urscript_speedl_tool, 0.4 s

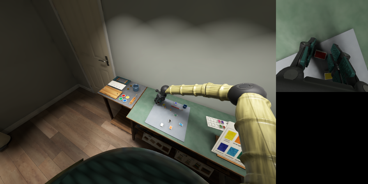R 224 786 677, -11 96 26, 93 1 36, 42. Camera 824, 0 69 72, 100 0 0

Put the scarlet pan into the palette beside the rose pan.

speedl(in_tool([0.000, 0.001, 0.001, 0.00, 0.00, 0.00]), a=5)
rq_move(198)
